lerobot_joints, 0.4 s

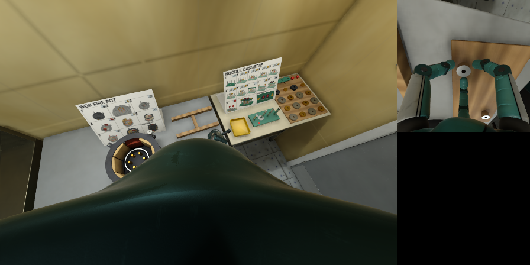R joints 22 -4 88 18 -46 152, 396 -103 34, 0 0 -100, -100 4 0, 40, tips 0 -28 153, 25 14 153, -25 14 153. Torso joints 839. Base. Camera 90 -1 911, 41 -1 -91, -2 -100 0
{"j1.pos": 22.2, "j2.pos": -4.4, "j3.pos": 87.6, "j4.pos": 17.6, "j5.pos": -46.2, "j6.pos": 152.2, "grip.pos": 27, "thumb_x.pos": 0.0, "thumb_y.pos": -28.4, "thumb_z.pos": 152.7, "index_x.pos": 24.7, "index_y.pos": 14.3, "index_z.pos": 153.0, "middle_x.pos": -24.7, "middle_y.pos": 14.3, "middle_z.pos": 152.8, "t1.pos": 839.4, "forward.pos": 0.0, "left.pos": 0.0, "turn_left.pos": 0.0}

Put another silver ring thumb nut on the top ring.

{"j1.pos": 22.1, "j2.pos": -4.4, "j3.pos": 86.1, "j4.pos": 17.9, "j5.pos": -44.5, "j6.pos": 151.6, "grip.pos": 6, "thumb_x.pos": 0.0, "thumb_y.pos": -12.9, "thumb_z.pos": 148.1, "index_x.pos": 6.2, "index_y.pos": 3.5, "index_z.pos": 146.5, "middle_x.pos": -6.8, "middle_y.pos": 3.8, "middle_z.pos": 146.3, "t1.pos": 839.4, "forward.pos": 0.1, "left.pos": 0.0, "turn_left.pos": 0.0}
